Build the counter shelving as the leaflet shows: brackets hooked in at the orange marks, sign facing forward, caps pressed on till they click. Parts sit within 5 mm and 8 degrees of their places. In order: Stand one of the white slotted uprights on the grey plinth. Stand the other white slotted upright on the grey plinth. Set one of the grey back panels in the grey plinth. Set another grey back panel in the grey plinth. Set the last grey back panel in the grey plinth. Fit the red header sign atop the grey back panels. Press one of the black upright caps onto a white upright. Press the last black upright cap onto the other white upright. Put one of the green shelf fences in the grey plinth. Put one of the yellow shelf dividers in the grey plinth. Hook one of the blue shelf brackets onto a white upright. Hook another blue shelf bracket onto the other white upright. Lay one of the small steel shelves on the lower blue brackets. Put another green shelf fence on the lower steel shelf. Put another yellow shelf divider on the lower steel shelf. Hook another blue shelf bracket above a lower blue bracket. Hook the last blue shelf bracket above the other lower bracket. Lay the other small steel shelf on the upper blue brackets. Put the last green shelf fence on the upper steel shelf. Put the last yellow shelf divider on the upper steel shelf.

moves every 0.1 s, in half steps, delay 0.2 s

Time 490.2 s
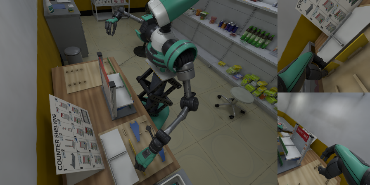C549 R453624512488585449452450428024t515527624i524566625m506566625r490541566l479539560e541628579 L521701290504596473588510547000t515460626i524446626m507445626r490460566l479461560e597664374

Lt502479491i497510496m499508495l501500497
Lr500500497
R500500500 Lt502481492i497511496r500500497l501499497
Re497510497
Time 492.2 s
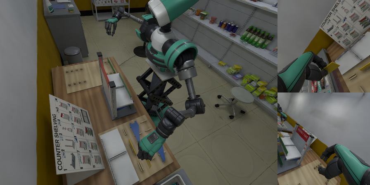C549 R453624512488585449452450428024t515527624i524566625m506566625r490541566l479539560e541630578 L520649291503596472588510546000t515458624i524447626m506445625r490458556l478458551e596649357

L447388537499518504500e483420455
L434398543497522505500
L427406547496524508500e472426467
R500500500 L421416554499526509500e453446473
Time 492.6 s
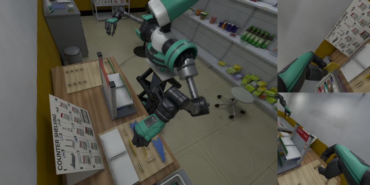C549 R453624512488585449452450428024t515527624i524566625m506566625r490541566l479539560e541630579 L512625296499596471592512537000t515459624i524447626m506445625r490458556l478458551e592635347

L415422562499530511500e434466480
L412436572497532509500
L410452583495536510500
L413472594494538508500
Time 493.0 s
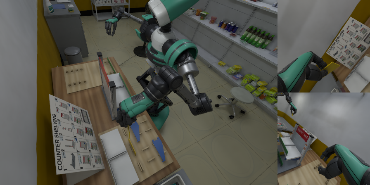C549 R453624512488585449452450428024t515527624i524566625m506566625r490541566l479539560e541630579 L496607307490595471596517520000t515459624i524447626m506445625r490458556l478458551e583622341

L420486601496540508500
L428496606496540508500
L434500613496542506500
L444500618496542506500
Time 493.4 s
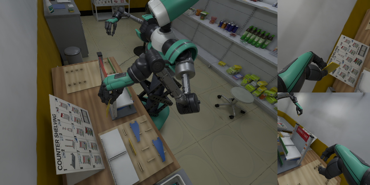C549 R453624512488585449452450428024t515527624i524566625m506566625r490541566l479539560e541630579 L478600326478593472597522495000t515459624i524447626m506445625r490458556l478458551e568622341

L454500621495542504500
L465500623494544502500
L475500627494544500500
L487500626494544500500
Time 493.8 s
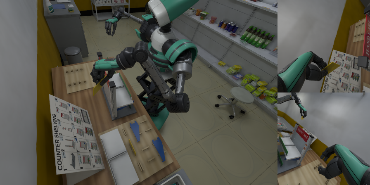C549 R453624512488585449452450428024t515527624i524566625m506566625r490541566l479539560e541630579 L466600349467591477591524466000t515459624i524447626m506445625r490458556l478458551e557624343

L499500629493546498500
L511510627494546496500
L522524621494546494500
L531546612495544491500i497511495m500508497e475528521
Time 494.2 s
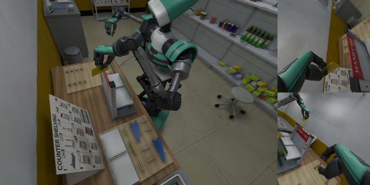C549 R453624512488585449452450428024t515527624i524566625m506566625r490541566l479539560e541630579 L463600376461591483576521438000t515459624i524447626m506445625r490458556l478458551e547625347

L538566601494540489500e488540521
L539586586495534491500
L536600570496530493500
L530612551497524492500
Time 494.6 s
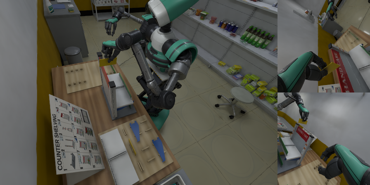C549 R453624512488585449452450428024t515527624i524566625m506566625r490541566l479539560e541630579 L469609400462592491554514417000t515459624i523447625m507445625r490458556l478458551e542630351

L519616532498514494500
L508618516499506498500
L502614506
L503608501502502499500
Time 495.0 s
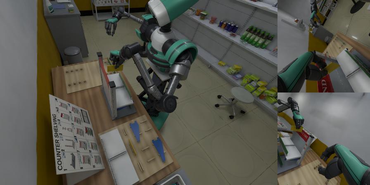C549 R453624512488585449452450428024t515527624i524566625m506566625r490541566l479539560e541630579 L475631411465593494540509409000t515459624i523447625m507445625r490458556l478458551e549641353

L502602499
L499590498
L500570500
L500544500
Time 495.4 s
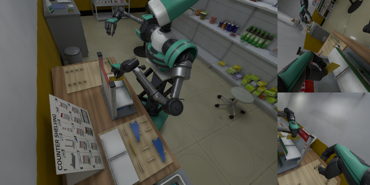C549 R453624512488585449452450428024t515527624i524566625m506566625r490541566l479539560e541630579 L476653412465594495539510408000t515459624i523447625m507445625r490458556l478458551e562650355

hold
hold
Lt503482493m499508496
hold
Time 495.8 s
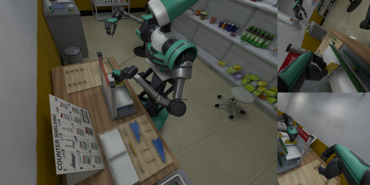C549 R453624512488585449452450428024t515527624i524566625m506566625r490541566l479539560e541630579 L475663412465594495539510409000t515459624i523447625m507445625r490458556l478458551e567652356

L503500501500496500500
L503504503501492502500
L506506504501490504500
L505504503501490504500
L505502503501492502500
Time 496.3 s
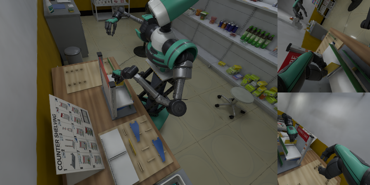C549 R453624512488585449452450428024t515527624i524566625m506566625r490541566l479539560e541630579 L476664412465593494541510410000t515459624i523447625m507445625r490458556l478458551e568652356

L503500501501496502500
L500500500
hold
hold
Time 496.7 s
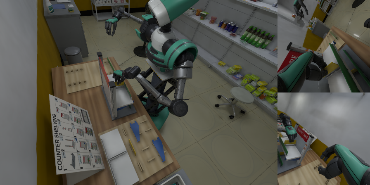C549 R453624512488585449452450428024t515527624i524566625m506566625r490541566l479539560e541630579 L477664413463593493546512412000t515459624i523447625m507445625r490458556l478458551e570653356

L500508500
L500514500
L500516500
L503512501499498498500
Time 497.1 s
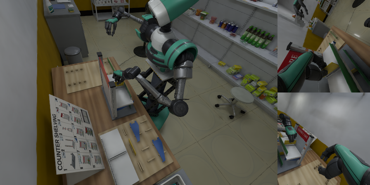C549 R453624512488585449452450428024t515527624i524566625m506566625r490541566l479539560e541630579 L476665413463593493546512412000t515459624i523447625m507445625r490458556l478458551e571653356

L505508503501498497500
L505506503503500495500
L500506500504500492500
L495506497505500490500
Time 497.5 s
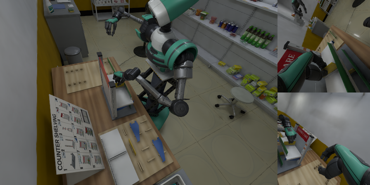C549 R453624512488585449452450428024t515527624i524566625m506566625r490541566l479539560e541630579 L477668413464593493547512412000t515459624i523447625m507445625r490458556l478458551e572654357

L495510497505500490500t504481493i498510496m499509495
L495514497502500493500
hold
hold
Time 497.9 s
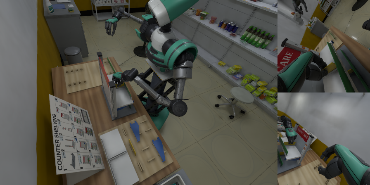C549 R453624512488585449452450428024t515527624i524566625m506566625r490541566l479539560e541630579 L477670413471595496547511413000t515459625i523447625m507445625r490458556l478458551e570654357

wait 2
Lt502490497i499505498m499504498
Lt499500500i500501500m500501500
Lt500501500i500499500m500499500
Lt500501500i500498500m500498500
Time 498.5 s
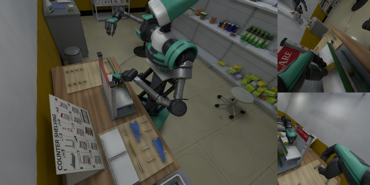C549 R453624512488585449452450428024t515527624i524566625m506566625r490541566l479539560e541630579 L476670413471596496547511413000t515459625i524447625m506445625r490458556l478458551e569654357

Lt501501500i500497500m500497500
Lt501502500i500497500m500497500
L500500500t500509499i500492500m500492500r500500503l500502502
Lt500511499i500490500m500490500r500501504l500501503
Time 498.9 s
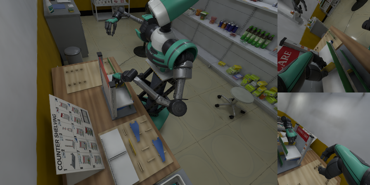C549 R453624512488585449452450428024t515527624i524566625m506566625r490541566l479539560e541630579 L476671413471596496548511413003t515462625i524444626m506442625r490458556l478458551e569655358

Lm500493500r501503504l501502506
Lm500498500r500501505
Lr500501505l500500503
Lr500500504l500500502
